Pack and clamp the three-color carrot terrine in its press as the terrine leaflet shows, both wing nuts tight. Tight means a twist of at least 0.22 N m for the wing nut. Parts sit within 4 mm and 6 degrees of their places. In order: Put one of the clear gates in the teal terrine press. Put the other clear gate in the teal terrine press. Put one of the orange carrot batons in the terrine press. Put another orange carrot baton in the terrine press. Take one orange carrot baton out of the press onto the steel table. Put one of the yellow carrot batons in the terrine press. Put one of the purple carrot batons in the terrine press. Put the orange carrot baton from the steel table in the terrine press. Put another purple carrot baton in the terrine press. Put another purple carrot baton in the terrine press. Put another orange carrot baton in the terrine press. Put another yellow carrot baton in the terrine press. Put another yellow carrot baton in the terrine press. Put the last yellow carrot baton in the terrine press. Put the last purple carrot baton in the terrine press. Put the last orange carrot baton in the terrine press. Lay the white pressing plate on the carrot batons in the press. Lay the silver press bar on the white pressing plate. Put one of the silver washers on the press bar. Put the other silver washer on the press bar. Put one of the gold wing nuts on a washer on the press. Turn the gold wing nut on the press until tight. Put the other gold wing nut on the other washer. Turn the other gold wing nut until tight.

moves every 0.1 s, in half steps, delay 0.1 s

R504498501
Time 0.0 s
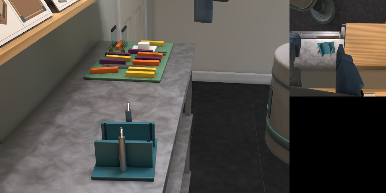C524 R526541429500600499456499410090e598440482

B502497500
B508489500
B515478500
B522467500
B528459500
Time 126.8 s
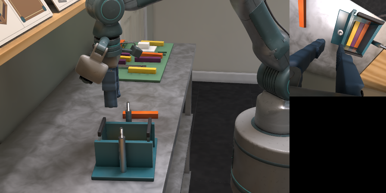C524 R476610490500600500494500400037e560535530

R535544613
R542546608500500500500
R542544598
R538538587
R528528564
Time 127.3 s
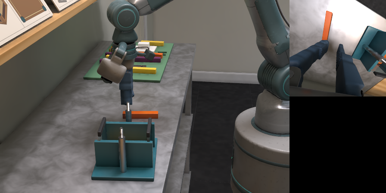C524 R485623518500600499495499400027e570527544

R520518539501498498500
R511508519
hold
hold
hold
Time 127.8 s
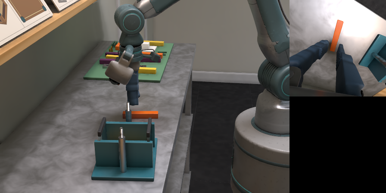C524 R488627526500600500496500400027e573525547

hold
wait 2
R497512500
R493528502
R490540503
R492542504
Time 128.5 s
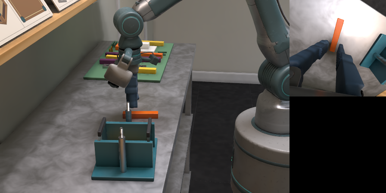C524 R487630526500600500496500400027e571526547

R496538502
R500526503
R503512502
hold
hold
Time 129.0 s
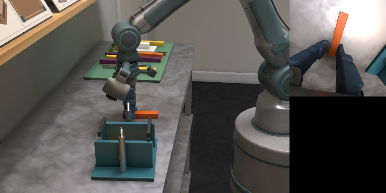C524 R486639526501600500496500400027e567528546

R503498500502500501485
hold
hold
hold
hold
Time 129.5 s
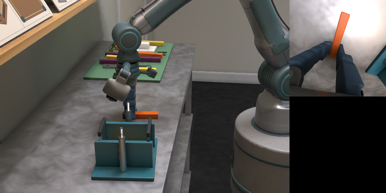C524 R486639526500600501496501400018e567528546

hold
R502478501499500502493
R502458501
R504438501
R503430500
R499436489500500497500
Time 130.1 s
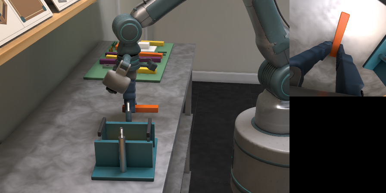C524 R486632526499600500496500400018e570527547

R495450471
R488450444501502496500
R483442422501502493500
R480436407501502493500
R477434400501502493500
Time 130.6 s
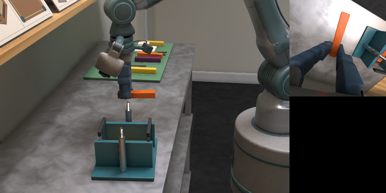C524 R483616515503600501495501400018e569528543

R478436393499502494500
R481446393498502493500
R486468402
R492492417497502498500
R502518433
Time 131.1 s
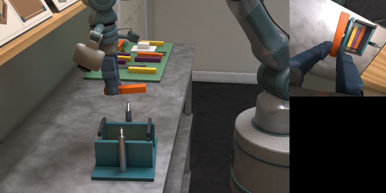C524 R477602487509600501493502400018e557538529

R508538448
R513542467
R515532481498500503500
R511516493
R506502499499500502504
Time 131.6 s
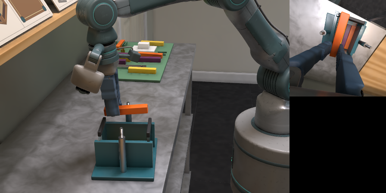C524 R479611474509600500493500400018e555541523

hold
hold
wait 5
R503502502500498500500
R502508504
R502510504
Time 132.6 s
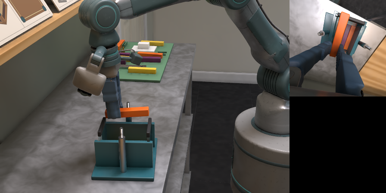C524 R479612474508600499493500400018e555541524

R503508502
R499504502
R494500501
R494498501500500503500
R499498502501500506500
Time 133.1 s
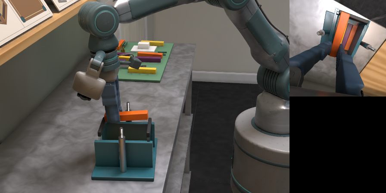C524 R478614475508600499493500400018e555542523

R502498501501500508500
R502498501500500510500
R503500502500500510500
R504504501
R506508499500500503500
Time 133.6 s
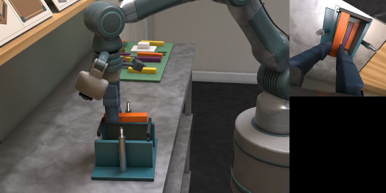C524 R478615475501600500493500400018e558539524

R506514499
R504514501
R503516502
R502516504
R503510505
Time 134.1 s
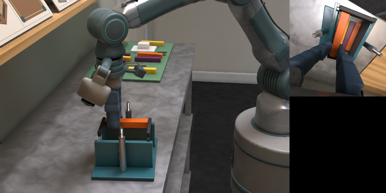C524 R478619475500600500493500400018e558539524

R503504505
R503498505
R502496507
R504496508
hold
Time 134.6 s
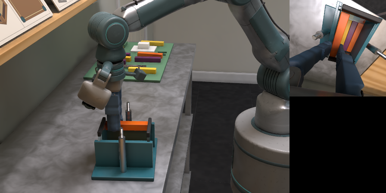C524 R478621476500600500493500400018e558538525

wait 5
R503498505
hold
hold
R503498505503500500540
R503498505503500500540
R503498505500500500540
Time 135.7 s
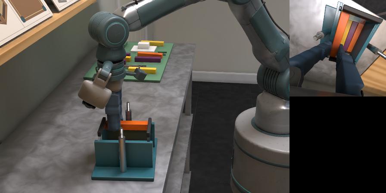C524 R478621476500600499493499400018e559538525

R503498505500500500540
R503498505503500500532
hold
hold
hold
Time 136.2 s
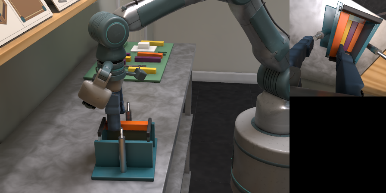C524 R478621476500600500493500400065e559538525

R503502505
R503508505
R502514507
R502516507
R502518507
R503518505
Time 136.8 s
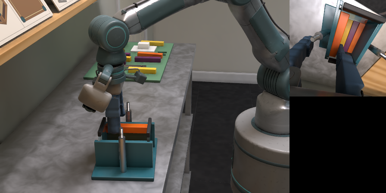C524 R478623476500600500493500400065e558539525

R505516507
R503516505500498500500
R502516507
R502516507
R503516505
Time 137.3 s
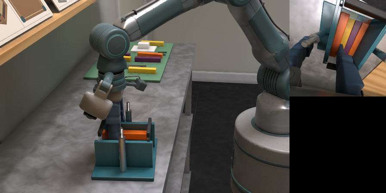C524 R478628476500600499494499400065e557539524

R503516505
R502512507
hold
hold
hold
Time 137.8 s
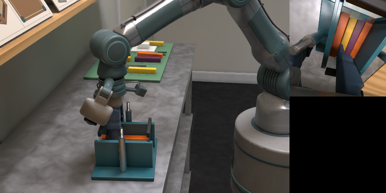C524 R478632476500600499494499400065e557540524

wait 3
R505500504
R503500502
R503498500
R503498500
R502498497
hold
hold
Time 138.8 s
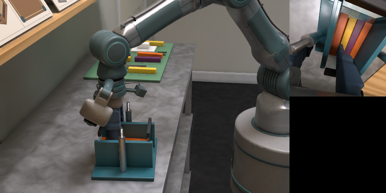C524 R478632476500600500494500400065e556540524

hold
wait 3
R503480500
R503462500
R502440501
R503426502500502500491
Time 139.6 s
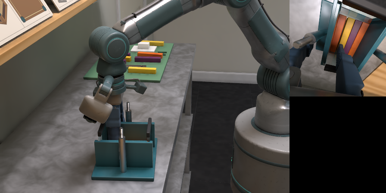C524 R478628475500600500494500400065e557540524

R502418497
R502422494500500500485
R500442497
R499462507502500501500
R498482532
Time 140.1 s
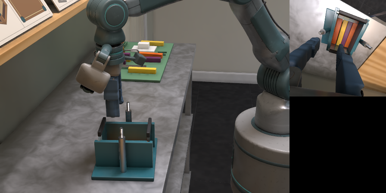C524 R478609475500600500494500400050e559538525

R494494559502500504500
R490500589502498507500
R489502609501498508500
R489502619501500508500
R489504622503500510496
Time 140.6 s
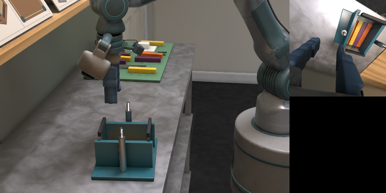C524 R476608493495600501494501400050e564532534

R492508622503500510500
R497510623503502510493
R495510624503502510500
R494508623503502510496
R495510622503502510500
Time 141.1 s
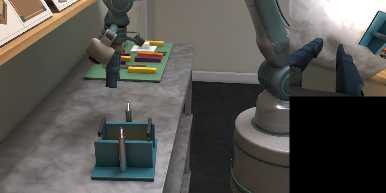C524 R473611526487599502493501400042e571526547

R497510623503502510496
R498510624503502510500
R497510623503502510496
R497512623503502510500
R497512623503504510496
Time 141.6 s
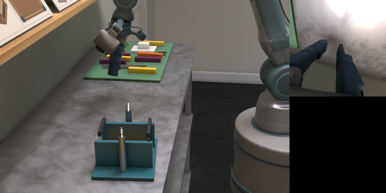C524 R471615559478598503492501400030e576524557

R497510623503504510500
R497512623503502510500
R497512623503502510500
R497512623503504510500
R495512624503504510500
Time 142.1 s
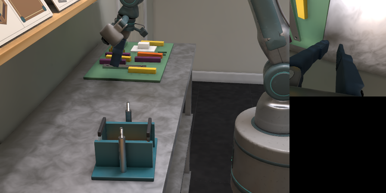C524 R470619593470595504489501401026e575525567

R495512622503502510500
R495512622503502510500
R495510622501502511500
R495510612501502511500
R498510596501504508500
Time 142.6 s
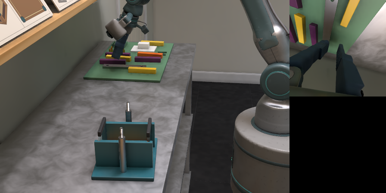C524 R468622627462592505487500401026e571529580

R499506568
R498502544502502504500
R499500520
hold
hold
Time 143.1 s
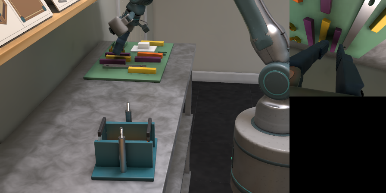C524 R467624644457590506485500401026e568533588

hold
hold
hold
R500496497
R498496496
hold
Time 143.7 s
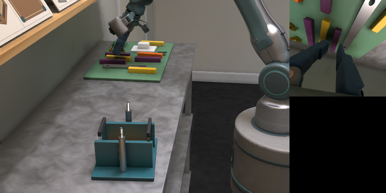C524 R467624644457590507485500401026e568533588

hold
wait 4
R493510499
R483522502
R475534503500498500500
R475534503
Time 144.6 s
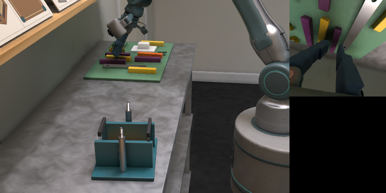C524 R465627644458590506485500401026e566534589

R482532503
R490524503
R496510502
hold
hold
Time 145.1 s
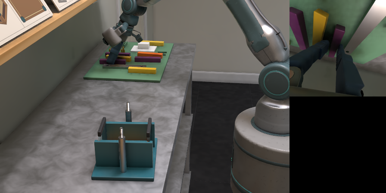C524 R460635645457590506486500401026e560538591

R501498498500500500485
hold
hold
hold
hold
hold
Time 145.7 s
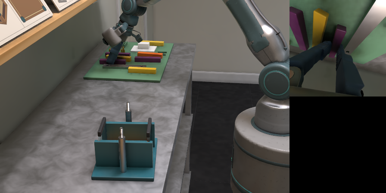C524 R460635645457590506486500401019e560538592

R501480498500500500491
R502464497
R503460490
R503466480
R507470457
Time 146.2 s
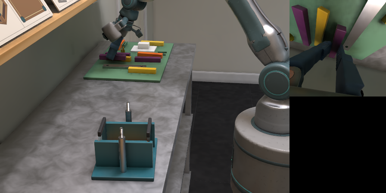C524 R461629643457590506486500401019e562537590

R512474430
R515470404
R517468388501498498500
R515466382
R516468380
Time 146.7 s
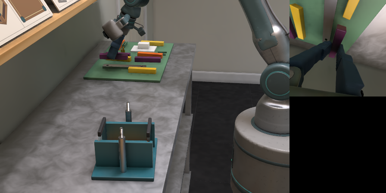C524 R464621621457590507487501401019e570529578

R516468380498498499500
R516468380
R514468380500498497500
R514468380
R515468379498498496500
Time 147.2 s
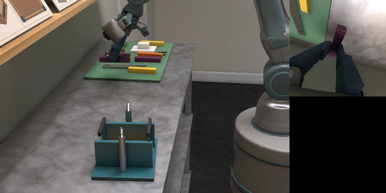C524 R468613588459591507488502401019e581523565

R516470380
R515470382
R515470382498498499500
R514470380
R515472379498498496500
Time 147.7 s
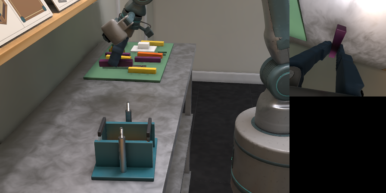C524 R472606555460591507489502401019e588520556

R515474379
R514474380498496499500
R515476379498496499500
R515478379497498498500
R516484377
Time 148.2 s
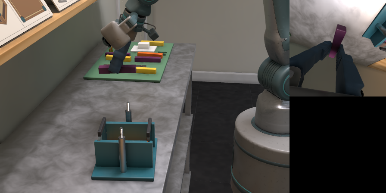C524 R475599522462592506490502400019e588520550

R516488377497498498500
R518494378
R518502378498498496500
R518516381
R518530384497496498500
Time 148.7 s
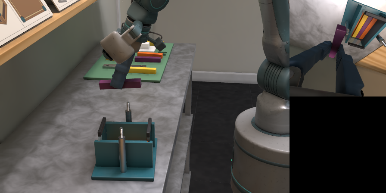C524 R480598489464593505491502400019e582523539

R519540400
R518544417
R513536442498498499500
R509522463
R504510485
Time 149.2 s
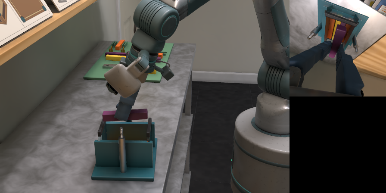C524 R484609466466594504493501400019e576529526

R504502498
hold
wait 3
R503496502
hold
R503496502
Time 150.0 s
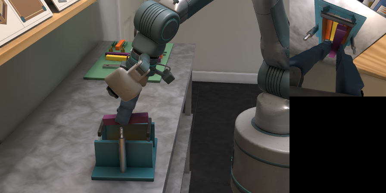C524 R484610465466594503493501400019e576529525

hold
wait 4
R503502502497498500500
R503506502
R503508502
R502510501
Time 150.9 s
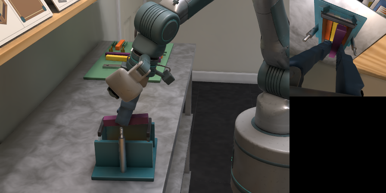C524 R484611465466594501494499400019e576529526

R499506502
R496500502
R496498502500500503500
R499500502501500506500
R502500501500500510500
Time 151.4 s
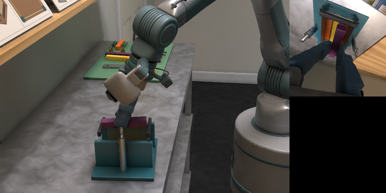C524 R483613466465594502494500400019e575530525

R503500500501500511500
R506502499501500508500
R506504499501500506500
R506508502
R504514501
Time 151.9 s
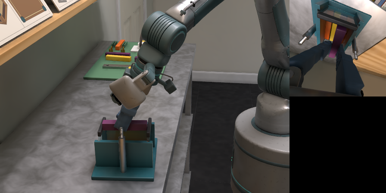C524 R483615465458591502494500400019e577529526

R504522501
R504530501
R503542500499500502500
R503550500
R502544501
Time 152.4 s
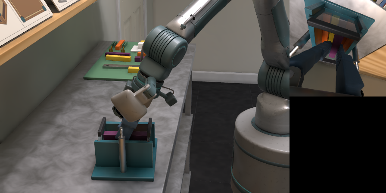C524 R483624465458591502494500400019e576530524

R503528502
R503512502
hold
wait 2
R503498500500500500510
R503498500500500500505
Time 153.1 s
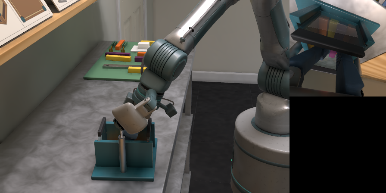C524 R483630465458591502494499400019e574531523

hold
hold
hold
hold
R504488501
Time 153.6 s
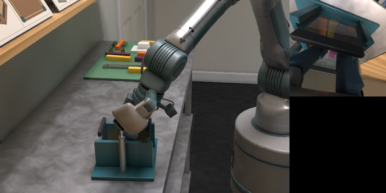C524 R483630465458591502494499400024e574531523

R508476499500502500500
R511468499
R508470499
R503478505504500501483
R502488514513500500500
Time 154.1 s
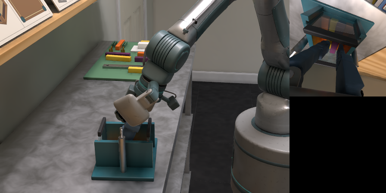C524 R485624465458591503493500400024e576530524

R503494525524500499500
R504494537537500499500
R506496538540500498500
R505498532532502498500
R504506524521502499500
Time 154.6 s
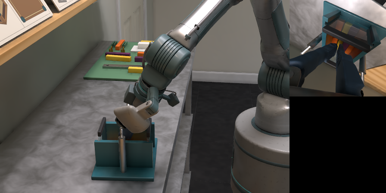C524 R485624473459587527494526404004e574532519

R504518511
R502522497494500501500
R500512487483500502500
R501504483475500503500
R502502478469500501500
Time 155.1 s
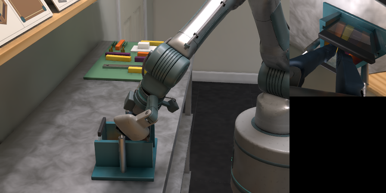C524 R485628473459588525493525403004e573533518

R502502478470500502500
R501500483475500503500
R503500487482498501500
hold
R501496498497500500500
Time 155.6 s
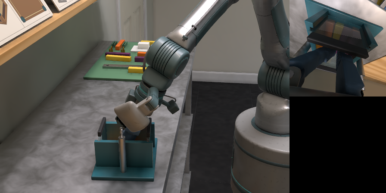C524 R485629469458591506493503400004e575530523

hold
hold
R503496502
R502492507
R502482507
